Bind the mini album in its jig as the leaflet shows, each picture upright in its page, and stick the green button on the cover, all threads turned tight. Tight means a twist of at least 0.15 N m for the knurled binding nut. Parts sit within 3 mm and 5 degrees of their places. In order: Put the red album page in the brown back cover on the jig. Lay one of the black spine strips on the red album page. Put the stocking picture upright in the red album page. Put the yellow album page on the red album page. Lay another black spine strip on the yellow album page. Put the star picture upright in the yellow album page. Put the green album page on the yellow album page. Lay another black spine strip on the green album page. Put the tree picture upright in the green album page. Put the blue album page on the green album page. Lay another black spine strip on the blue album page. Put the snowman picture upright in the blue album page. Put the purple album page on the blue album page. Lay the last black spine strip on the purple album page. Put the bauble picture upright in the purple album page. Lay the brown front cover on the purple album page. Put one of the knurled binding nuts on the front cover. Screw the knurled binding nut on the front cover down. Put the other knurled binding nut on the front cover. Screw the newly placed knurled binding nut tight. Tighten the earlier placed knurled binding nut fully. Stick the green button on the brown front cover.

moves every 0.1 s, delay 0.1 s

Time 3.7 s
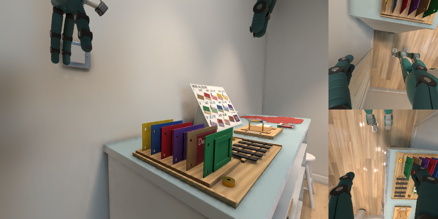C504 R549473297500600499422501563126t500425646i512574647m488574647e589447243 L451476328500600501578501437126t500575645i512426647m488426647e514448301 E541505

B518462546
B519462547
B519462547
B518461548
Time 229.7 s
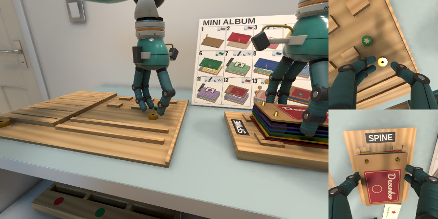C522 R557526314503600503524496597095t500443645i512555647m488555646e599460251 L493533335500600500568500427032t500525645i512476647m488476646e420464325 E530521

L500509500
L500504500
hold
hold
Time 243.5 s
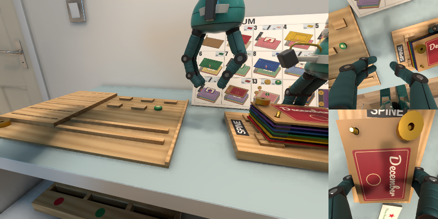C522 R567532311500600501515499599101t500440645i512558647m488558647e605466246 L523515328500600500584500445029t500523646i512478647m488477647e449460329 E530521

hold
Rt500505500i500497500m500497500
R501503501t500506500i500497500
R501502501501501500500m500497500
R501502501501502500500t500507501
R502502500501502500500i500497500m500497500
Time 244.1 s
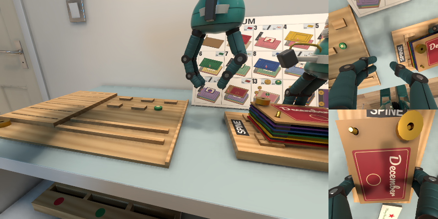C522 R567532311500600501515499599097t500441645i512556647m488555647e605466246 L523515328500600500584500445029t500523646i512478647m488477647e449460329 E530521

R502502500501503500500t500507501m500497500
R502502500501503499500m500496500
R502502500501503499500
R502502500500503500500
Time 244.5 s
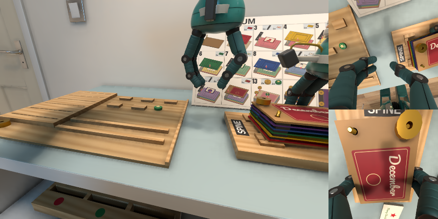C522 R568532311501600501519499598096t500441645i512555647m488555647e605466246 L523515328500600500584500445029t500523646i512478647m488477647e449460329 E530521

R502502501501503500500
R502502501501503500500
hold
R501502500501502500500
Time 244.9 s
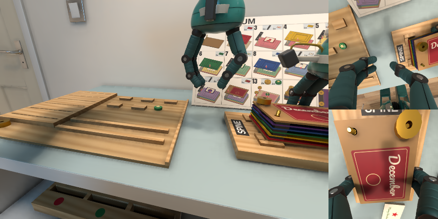C522 R568532311500600501522499598096t500441645i512555647m488555647e605466246 L523515328500600500584500445029t500523646i512478647m488477647e449460329 E530521

R501502500
hold
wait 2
R501502500501502499500
hold
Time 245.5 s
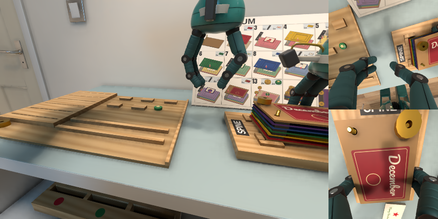C522 R568532311500600501523499597096t500441645i512555647m488555647e605466245 L523515328500600500584500445029t500523646i512478647m488477647e449460329 E530521

R501502501501502500500
R501502501501502500500t500507500i500496500
R501502501501503500500
hold
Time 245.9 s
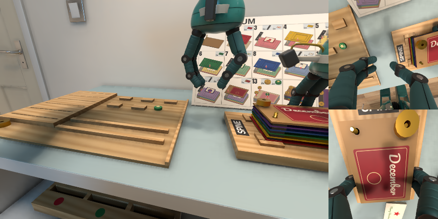C522 R569532311500600501526499597095t500442645i512555647m488555646e605466245 L523515328500600500584500445029t500523646i512478647m488477647e449460329 E530521

R501502501500502500500
R501502501500502500500
R501502500501502500500
hold
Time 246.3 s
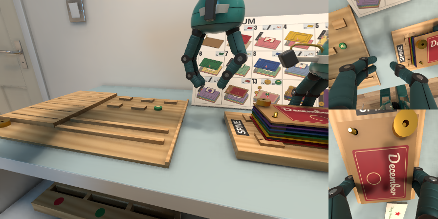C522 R569533312500600501528499596096t500442645i512555646m488555646e605466246 L523515328500600500584500445029t500523646i512478647m488477647e449460329 E530521

hold
hold
R501502501500500499500
R501502501500499499500
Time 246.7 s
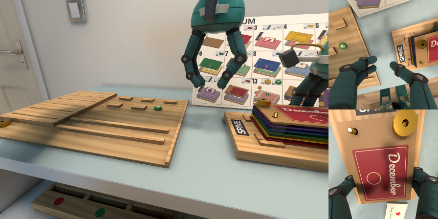C522 R569533311500600501528499596096t500442645i512555647m488555646e605466245 L523515328500600500584500445029t500523646i512478647m488477647e449460329 E530521

R501502501501499500500
R501502501501499500500
hold
hold
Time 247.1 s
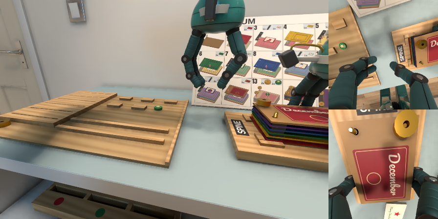C522 R569533312500600501527499596096t500441645i512555646m488555646e605466245 L523515328500600500584500445029t500523646i512478647m488477647e449460329 E530521

Rt500504501i500498500m500498500
Rt500501500i500500501m500500501
Rt500498500i500502500m500502500
Rt500497500i500503500m500503500
R501502500500499500500t500496500i500504500m500504500
Rt500493500i500508500m500508500
Rt500492500i500508500m500508500
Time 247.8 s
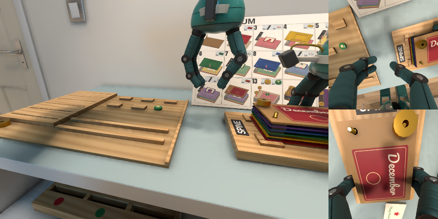C522 R569533312500600501526499597103t500437645i512558647m488558647e605466245 L523515328500600500584500445029t500523646i512478647m488477647e449460329 E530521

Ri500508500m500507500
Rm500503500
Rt500499501i500501500m500500499
R500499500t500500501i500498500m500499500
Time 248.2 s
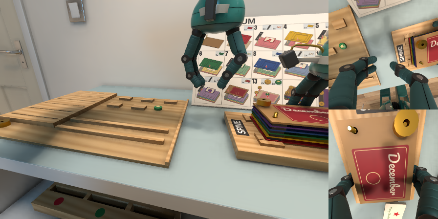C522 R569533312500600501526499597118t500431645i512567647m488566647e605466245 L523515328500600500584500445029t500523646i512478647m488477647e449460329 E530521

R500495500t500501501
R505490498 L503500500
R516487495t500502500 L507500499500499500500
R529489492500499500500t500502500 L515501497500498500500
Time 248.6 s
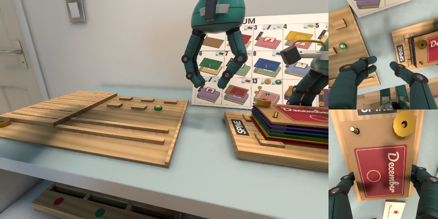C522 R571530311500600502526498597116t500431646i512565647m488565647e607464243 L524515328500600500584500445029t500523646i512478647m488477647e451460328 E530521

R540493489501498501500t500502500e519493477 L525501495500496500500
R538498490502499506500 L533502495500495500500
R524500493503500512500 L539502494500494500500
R512500497505500515500 L539502494500494500500
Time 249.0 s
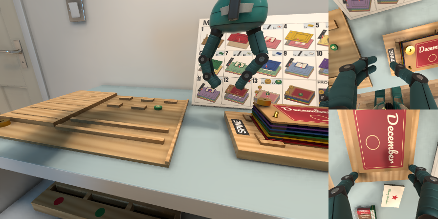C522 R586527307494600504524498597114t500434646i512565647m488565647e615464233 L536515326500600499587500451029t500523646i512478647m488477647e464461327 E530521

R508500498506500516500 L535502494501494500500
R507502498505500516500 L526504495501496500500
R506505498504500514500 L515506497500498500500
R504509499503501510500 L506506500
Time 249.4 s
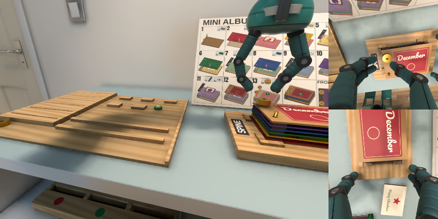C522 R588527306471595511525496597114t500434646i512565647m488565647e619469225 L549517324499600500590501457029t500523646i512478647m488477647e476462323 E530521

R502513500
R500513500 L500501500
R499508500
R500505500
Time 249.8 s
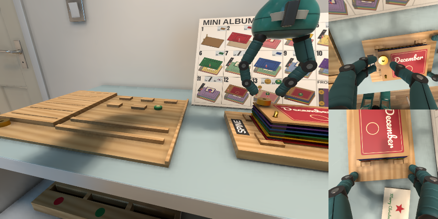C522 R589531306465593513526496597114t500433645i512565647m488565647e620472224 L550518324500600500590500457029t500523646i512478647m488477647e476462323 E530521

hold
R500505499
hold
Rt500501500
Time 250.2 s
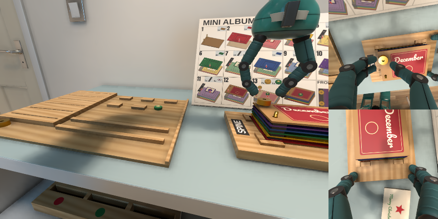C522 R589532307464593512526497597114t500433645i512565647m488566647e620473225 L550518324500600500590500457029t500523646i512478647m488477647e476462323 E530521

hold
Rm500499500 L500503501
Rt500501501 L501508501
L501511501
Rt500502501 L501512501
L500509501
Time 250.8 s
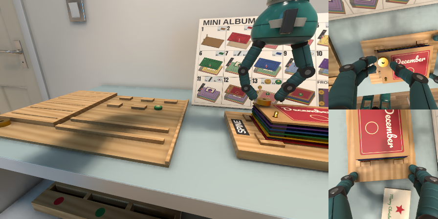C522 R589532307464593512526497597114t500433645i512565647m488565646e620473225 L550521324500600500590500457029t500523646i512478647m488477647e477465323 E530521

L500504500
hold
hold
Lt500495500i500505500m500505500
hold
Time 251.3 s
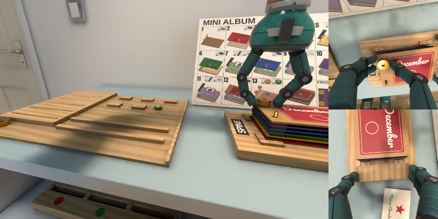C522 R589532307464593512526497597114t500434645i512565647m488565646e620473225 L550523324500600500590500457029t500523646i512478647m488477647e477465323 E530521

Lt500495500i500505500m500505500
Lt500494500i500505500m500505500
Lt500500499i500505500m500505500
Rm500499501 Li500501500m500505500
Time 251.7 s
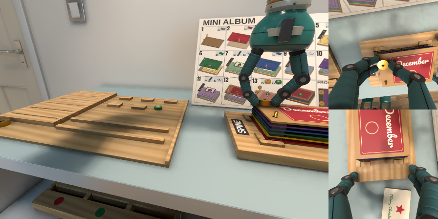C522 R589532307464593512526497597114t500434645i512565647m488565646e620473225 L551523324500600500590500457018t500518646i512483647m488484647e477465323 E530521

Lt500501499m500505500
Lt500498500i500502500m500501500
Rm500498500 Lt500494499i500504499m500502499
Lm500501499
L500500500500512500500i500504499m500503499
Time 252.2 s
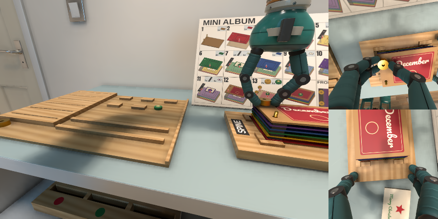C522 R589532307465593512526497597114t500434645i512565647m488565647e620472225 L550523324500600500590500457017t500519646i512485647m488486647e477465323 E530521

Rt500502501m500499500 L500500500501534500500e500497500
L500500500501549500500
L500500500501553500500m500503499
Rm500501500 L500500500501554500500t500495498i500505498
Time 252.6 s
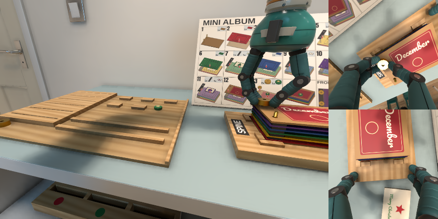C522 R589532307464593512526497597113t500434646i512565647m488564647e620473225 L550523324500600501547501412016t500518646i512485647m488486647e476465323 E530521

L500500500501555500500t500494498m500504498e500499500
L500500500501555500500
Rt500502500 L500500501501554500500
L500500501501554501500
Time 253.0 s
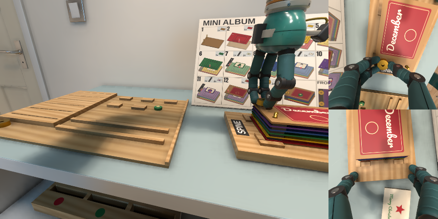C522 R589532307464593512526497597114t500434646i512565647m488565647e620473225 L550523324501600501477501403015t500518645i512485647m488486646e476465323 E530521

L500500501501554501500e500498500
L500500500501554500500
L500500500501554500500
Rm500499500 L500500501501554500500
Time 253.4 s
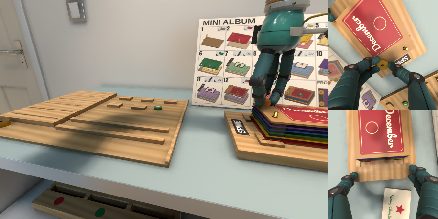C522 R589532307465593512526497597114t500434645i512565647m488566647e620473225 L550523324501600501409501459015t500517645i512486646m488486646e476466323 E530521

L500500501500555501500
Rt500503501 L500500501501555501500e501498500
L500500500501554500500
L500500500501554500500
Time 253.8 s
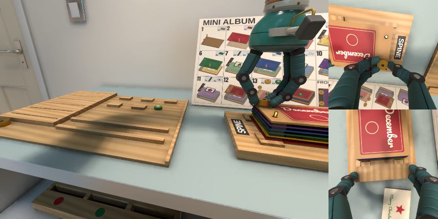C522 R589532307464593512526497597114t500434645i512565647m488565646e620472225 L550523324500600500404500529015t500517645i512486646m488486646e476466323 E530521

L501500501501554500500
L501500501501554500500e501498499
L500500500501554500500
L500500500501554500500
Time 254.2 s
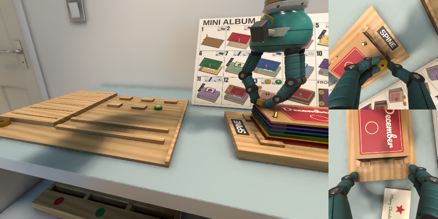C522 R589532307465593512526497597114t500434645i512565647m488565646e620472225 L550523324501600500465500594013t500516645i512486646m488487646e476466323 E530521

L501500500501555501500i500504499
L501500500501555501500
L501500500501554500500e500497500
L500500500501554500500
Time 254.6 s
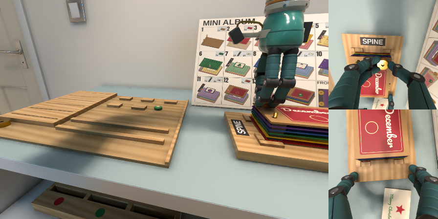C522 R589532307464593512526497597114t500434645i512565647m488565646e620473225 L550523324500600500545500589015t500518645i512486647m488486646e476466323 E530521

L500500500501555500500
L501500500501555500500
L501500500501554500500
L500500500501542500500e500498500
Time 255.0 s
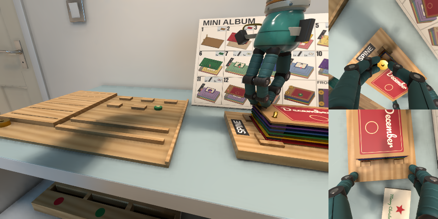C522 R589532307465593512526497597114t500434645i512565647m488565646e620473225 L551523324500600500596500528015t500518645i512486647m488486646e477467323 E530521

L500500500500520500500
Rm500500501 L500500501500505500500
hold
hold
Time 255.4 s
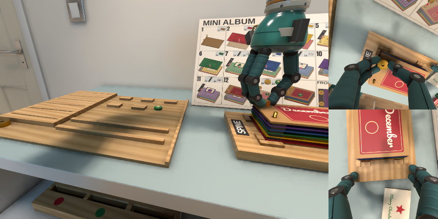C522 R589532306465593512526497597114t500434645i512565647m488565647e620473225 L550523324500600500599500510015t500518645i512486647m488486646e477466323 E530521

Lt500497499i500502499m500502500
L500500500500498500500t500499500i500500501m500501500
Rm500500499 L500500500500496500500t500502500i500498500m500499500
Rt500502501 L500500500500491500500t500503500i500497500m500497500
L501500501500473500500t500504500i500496500m500496500
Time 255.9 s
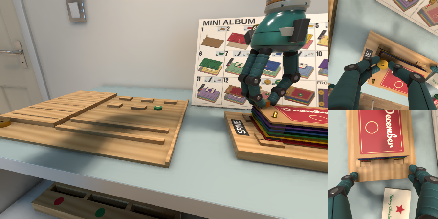C522 R589532307465593512526497597114t500434645i512565647m488565647e620473225 L550523324500600500599500515018t500520646i512484647m488485646e476466323 E530521

L501500501499455499500t500505500i500493500m500493500
L500501500499447499500t500502500e499499501
L500501500499445500500
L500500500499445500500
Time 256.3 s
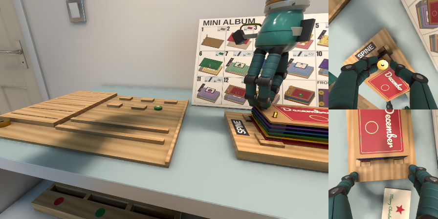C522 R589532307464593512526497597114t500434646i512565647m488565646e620473225 L550523324500600500576499566028t500524646i512479647m488480646e476466323 E530521

L500500501499445500500m500499500e500499500
L500500501499445500500
L503500499499445499500
Rt500503501 L503501498499444500500i500499500e501499499
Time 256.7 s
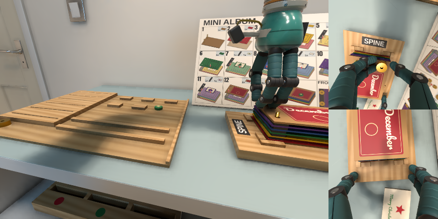C521 R585527308465593512526497597114t500434646i512565647m488565646e616468227 L546518326500600500492500600029t500523646i512478647m488478646e473461325 E530521

L500500500499444500500
L500500500499445500500
L500501500499445500500e499499500
L500500500499445499500
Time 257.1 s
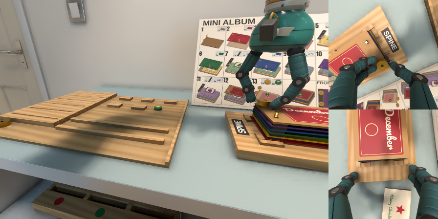C522 R589532307464593512526497597114t500434646i512565647m488565646e620473225 L550523324500600500421500561029t500523646i512478647m488478646e476466323 E530521

L500500500499445499500
L500501500499445500500
L501500500499445500500e501498500
L501500500499444500500
